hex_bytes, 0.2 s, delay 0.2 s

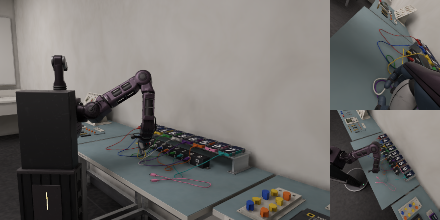R -124 493 1443, 0 100 0, -29 0 96, 8, tips 15 25 90, 15 54 92, 6 36 62, -8 34 55, -18 33 50. Base. Camera 569, 0 17 99, 100 -1 0

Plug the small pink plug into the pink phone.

8068007FD800800800E64800800800800800800800800800800800800800800800678683766
